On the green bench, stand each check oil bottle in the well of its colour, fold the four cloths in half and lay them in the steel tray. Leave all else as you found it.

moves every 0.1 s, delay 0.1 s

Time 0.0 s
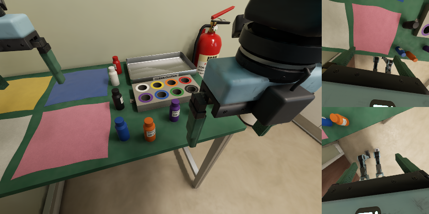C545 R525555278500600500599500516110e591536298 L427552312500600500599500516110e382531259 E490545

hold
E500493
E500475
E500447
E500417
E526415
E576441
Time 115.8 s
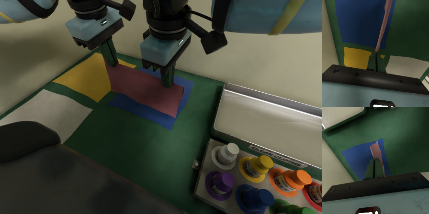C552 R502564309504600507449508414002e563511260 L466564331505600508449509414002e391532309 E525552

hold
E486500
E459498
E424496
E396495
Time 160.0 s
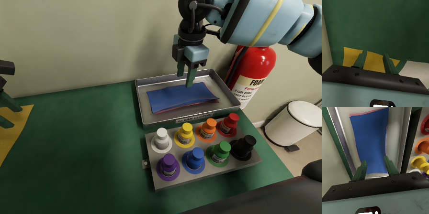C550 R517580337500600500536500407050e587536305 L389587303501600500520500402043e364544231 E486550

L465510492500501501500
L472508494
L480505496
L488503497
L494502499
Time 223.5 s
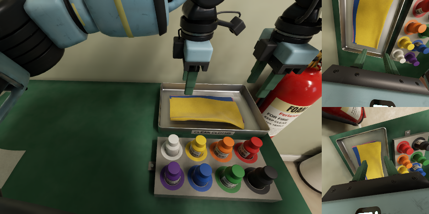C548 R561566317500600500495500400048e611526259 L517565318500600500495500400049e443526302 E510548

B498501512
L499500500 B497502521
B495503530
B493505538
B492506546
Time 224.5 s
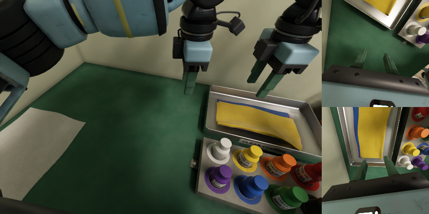C548 R561566317500600500495500400048e614526256 L517566319500600500495500400049e446526304 E510548

B486508578
B486508580
B485509582
B485509583
B486509583
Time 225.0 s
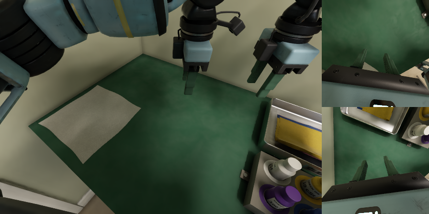C548 R561566317500600500495500400048e611526259 L517566318500600500495500400049e443526302 E510548

B486508581
B486508579
B486508577
B487508573
B488508568
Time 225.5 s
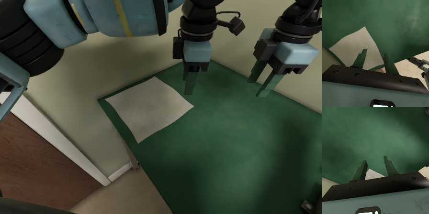C548 R561566317500600500495500400048e613526257 L517566319500600500495500400049e446526304 E510548

B490507562
B491506556
B492505549
B493505542
B494504534
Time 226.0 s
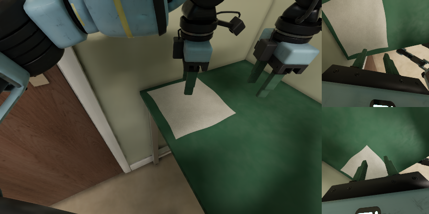C548 R561566317500600500495500400048e611526259 L517566319500600500495500400049e443526302 E510548

B495503525
B497502516
B499501508
hold
hold
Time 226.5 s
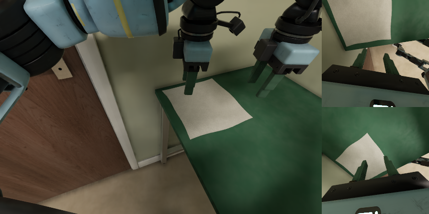C548 R561566317500600500495500400048e611526259 L517566318500600500495500400049e443526302 E510548

hold
hold
hold
R500506507500498500500 L501506503500498500500
R501512514500495500500 L502512506500495500500
R501517520500493500500 L503517509500493500500
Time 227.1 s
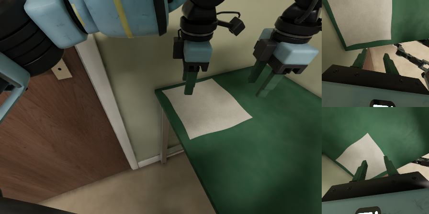C548 R561568319500600500497500400048e610528261 L517567319500600500497500400049e443527303 E510548

R501519523500492500500 L504519510500491500500
R500520524500491500500 L504521510500491500500
R500520524500491500500 L503521511500491500500
R500520523500491500500 L503520510500491500500
R501520524501491500500 L504520510500491500500
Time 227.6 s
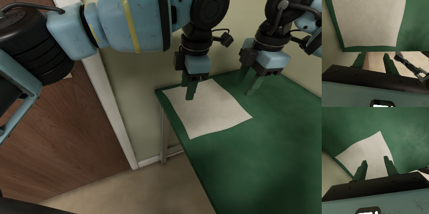C548 R561579332500600499515499401048e603533267 L520579325500600499515499401049e446533303 E510548

R501520524501491500500 L504520510501492500500
R501519523501492500500 L504520510501492500500e506507500
R500517520500493500500 L503517509500492500500
R500514517500494500500 L502514507500494500500
R500511512501495500500 L502511505500496500500
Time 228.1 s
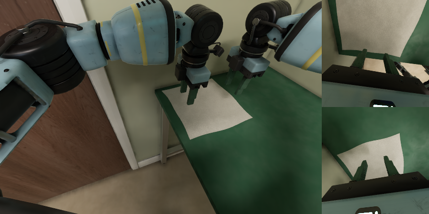C548 R562589344500600499529499404048e593538273 L522589330500600500529500404049e449538303 E510548

R501507508501497500500 L502507504500497500500
R501504505500498500500 L501504502
R500502503 L500502501501499500500
R500501502
L500500500
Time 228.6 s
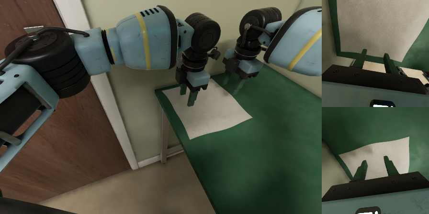C548 R562591346500600500533500406048e591540275 L522591331500600500533500405049e450539303 E510548

R500500500
hold
R500501500 L500502500
R500507501 L500508500
R499515501 L500514500
R499521502 L500519500
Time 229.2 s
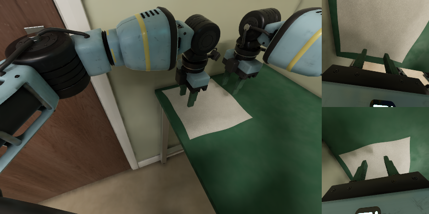C548 R562594347500600500533500405048e591541275 L522594331500600500532501405049e450541303 E510548

R499522502 L500521500
R500519501 L500518500
R500514500 L500513500
R500509500 L500509500
R500506500 L500507500
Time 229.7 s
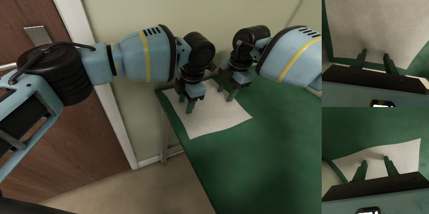C548 R561603347500600500533500405048e590546275 L522602331500600500533501405049e450546303 E510548

R500505500 L500505500
R500505500500500500503 L500504500
R500505500500500500503 Le500498500
hold
L500504500500500500500
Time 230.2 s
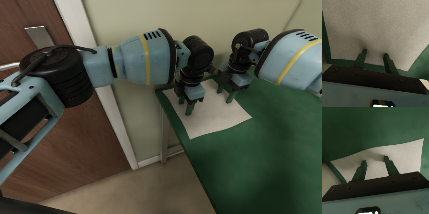C548 R562604348500600501533501405051e590546275 L522603331500600500533500405049e450545304 E510548

hold
hold
hold
R500505500499500500493 L500504500500500500496
hold
hold
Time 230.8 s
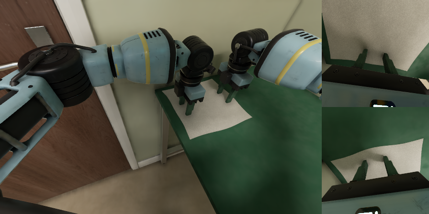C548 R561604348500600500533500405044e590546276 L522603331501600500533499405045e450546304 E510548

hold
R500505499499500500495 L499504502500500501494
hold
hold
L500504501501500500500
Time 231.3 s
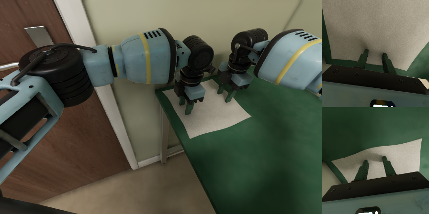C548 R561604348500600500533500405041e590546276 L522603331500600499533499405040e450546304 E510548

R501505499499500500493 L500504502501500500495
hold
L499504502
hold
R500505500499500500495 L499504502501500500494
hold
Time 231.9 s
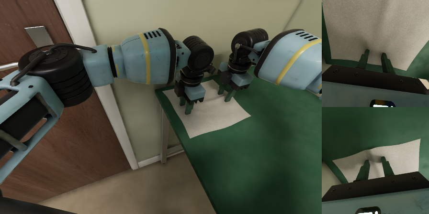C548 R561604348500600500533500405030e590546276 L522603331501600500532500405030e450546304 E510548

hold
hold
R501505499500500500494 L499504503500500501494
hold
R501505500499500500500 L499504502
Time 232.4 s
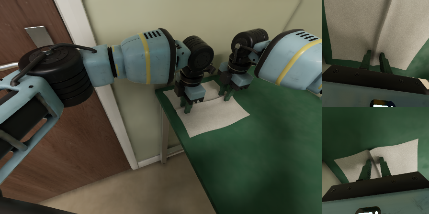C548 R561604348500600501533501406024e591546275 L522603331500600499532499405025e450546304 E510548

hold
R500505500499500500495 L499504502501500500495
hold
hold
hold
R501505500499500500494 L499504502500499501493
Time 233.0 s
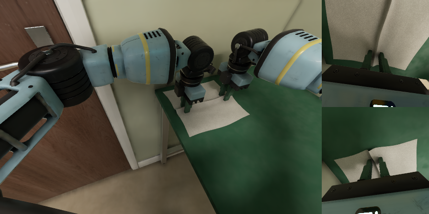C548 R561604348500600500533500406020e590546276 L522603331501600500532500405021e450546304 E510548

hold
hold
hold
R501505500500500500493 L499504502501500500494
hold
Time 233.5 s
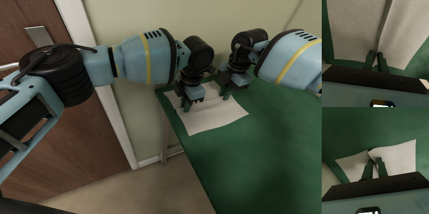C548 R561604348500600501533501406007e590546276 L522603331500600500533500406008e450546304 E510548

hold
hold
R501505500499500500495 L499504502500500500495
hold
hold
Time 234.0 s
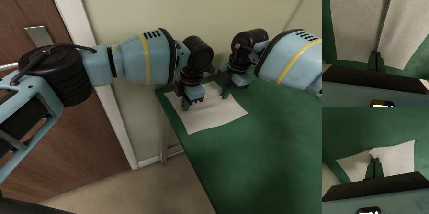C548 R561604348500600501533501406002e590546276 L522603331501600500533500406002e450546304 E510548

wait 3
R501501500 L499500501
R500497500 L499496501
R500491500 L500491501
R500486500 L500487500
R500482499 L500483500
R500480499 L500480500
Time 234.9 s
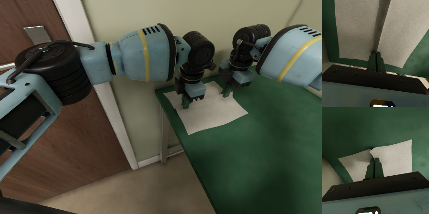C548 R561599347500600500533500406002e590543275 L522599331500600500533500406002e449543304 E510548

R500477500 L500477499
R500476500 L501476499
R500474500 L500475499e503485499
R500475499 L500474500e502482498
R500475499 L500474499e502485498
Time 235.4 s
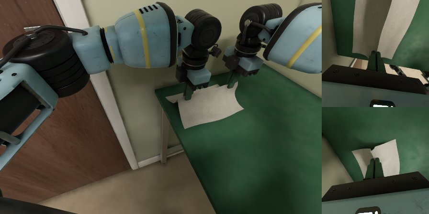C548 R561586347500600500533500406002e590537275 L522586331500600500533500406002e450535303 E510548

R500475499 L500475499e502488498
R499475498501502500500 L499476500500502501500e502489498
R498478495501504500500 L497477502501504501500e500488497
R497479492502507501500 L494479503503507500500e495488499
R495482489503510501500 L492482504504510501500e493490499
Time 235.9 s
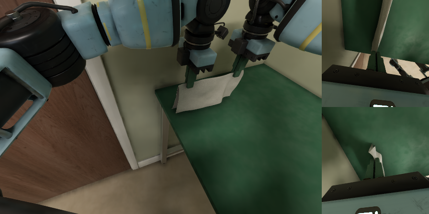C548 R561572345500600502527502404002e591531273 L521572331500600502527502404002e449529302 E510548

R494482488504511501500e515488490 L491482504504512501500e491490499
R493482488504511501500 L490482504504512501500e490489499
R494482488504512501500 L490482504504511501500
R494483489504512500500 L491483504504511501500
R495485490503510500500 L492485504504510500500
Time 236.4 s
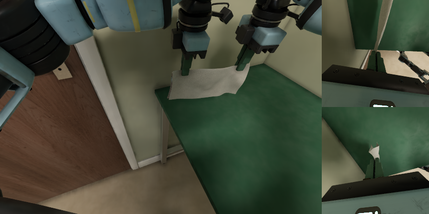C548 R558564339500600509508509401002e598525269 L516563333500600509508509401002e445524301 E510548

R496487491502508501500 L493488503503508500500
R497490494502506501500 L495491502502506501500
R498494496502504500500 L497494502501504501500
R499497498 L498496501501502500500
R499498499500501500500 L498498501501501500500
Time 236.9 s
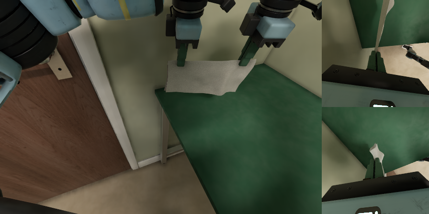C548 R556558335501599514496514401002e600522267 L513558335501599513496513401002e442522301 E510548

R500499499500501500500
hold
L500500500
hold
hold
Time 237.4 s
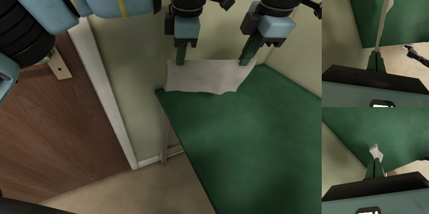C548 R556558335501599514495514401002e600522266 L513558335501599514495514401002e442521301 E510548

hold
R500500500 B500500499
B501499495
B502498487
B503497478
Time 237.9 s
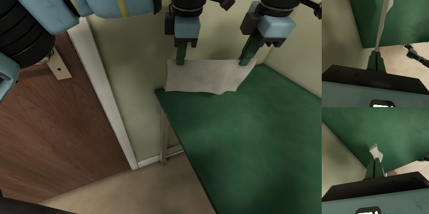C548 R556558335501599514495514401002e600522266 L513558335501599514495514401002e442521301 E510548

B505497470
B506496462
B507494454
B508493447
B510492441
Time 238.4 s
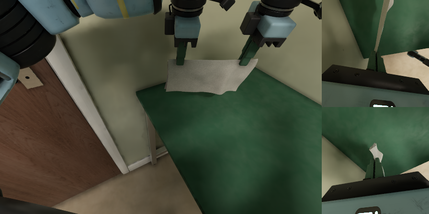C548 R556558335501599514495514401002e602522264 L513558335501599514495514401002e445521303 E510548

B510492435
B511491429
B511490425
B512490423
B512489420
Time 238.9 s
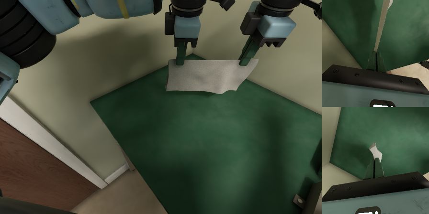C548 R556558335501599514495514401002e603522264 L513558335501599514495514401002e446521303 E510548

B512489418
B512489417
B512489418
B512490419
B512490421
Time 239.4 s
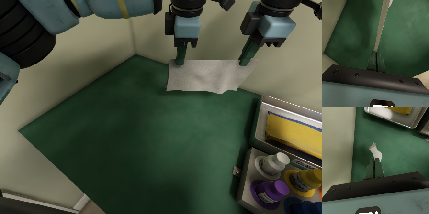C548 R555558335500599514495514401002e600522266 L513558335501599514495514401002e442521301 E510548

B512490424
B511491428
B510491433
B509492438
B509493444
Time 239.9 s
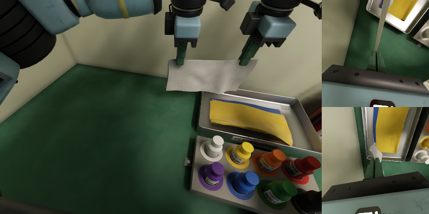C548 R555558335500599514495514401002e600522266 L513558335501599514495514401002e442521301 E510548

B508494451
B507495459
B505496467
B504497475
B502498483
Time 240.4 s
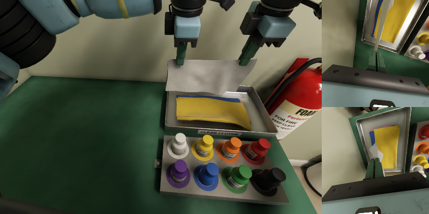C548 R555558335500599514495514401002e600522266 L513558335501599514495514401002e443521302 E510548

B501499491
hold
hold
hold
hold
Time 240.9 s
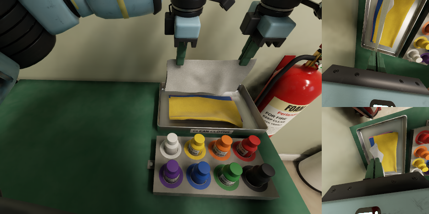C548 R556558335501599514495514401002e600522266 L513558335501599514495514401002e442521301 E510548

hold
R500500500
hold
hold
hold
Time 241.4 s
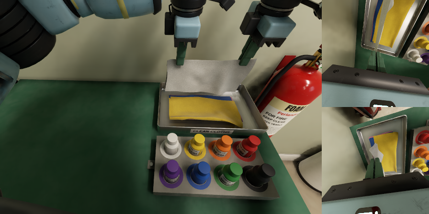C548 R555558335501599514495514401002e600522266 L513558335501599514495514401002e442521301 E510548

hold
hold
hold
hold
hold
R503502505501500500500 L502502506501500500500
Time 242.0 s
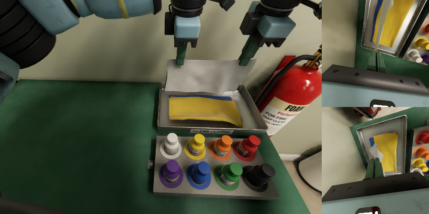C548 R555558335501599514495514401002e600522266 L513558335501599514495514401002e442521301 E510548

R505505511503499500500 L505504512503499500500
R507507516505499499500 L507507517505499500500
R509508518506499499500 L508508520506499500500
R509509518506499500500 L508508520505499500500
R509510517506500500500 L507509519505499500500
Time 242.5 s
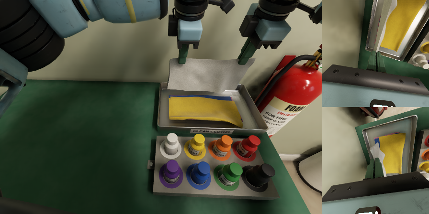C548 R559561343501598522497522402002e600525267 L517561344501598522497522402002e447523301 E510548

R507512513504500500500 L506512515504500500500
R505514509502500499500 L504514511503500500500
R503515505 L502514506
R502515501 L501515501501501500500
R501515496 L500516496500501500500
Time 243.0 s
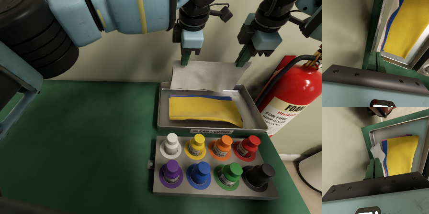C548 R561568347501597526497526403002e601529268 L519567348501597526497526403002e449527301 E510548

R500514492500501500500 L499515493e493504502
R500513489 L499513490499500500500
R500512487499500500500 L499512487
R500511486 L499512485499500501500
R500512486498500500500 L499512486498500501500
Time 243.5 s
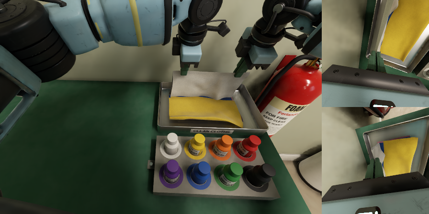C548 R561575342501597525497525403002e606532265 L519574343501597525497525403002e446530303 E510548

R500512486 L499512486
R500512486 L499512486
R499512486499500500500 L499512486499500500500
R499511486 L499512486
R500511486499500500500 L499512486499500500500
